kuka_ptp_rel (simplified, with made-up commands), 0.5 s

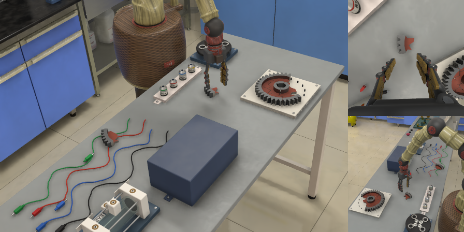R joints -3 18 38 92 0 31 13, 567 34 86, 1 0 -100, 16 99 0, 66. Torso joints 403. Base. Camera 2020 -985 1304, -69 37 -62, 53 85 -7

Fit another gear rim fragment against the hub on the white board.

PTP_REL {A1 0.43, A2 -0.39, A3 0.26, A4 0.61, A5 0.15, A6 -0.43, A7 -0.01}
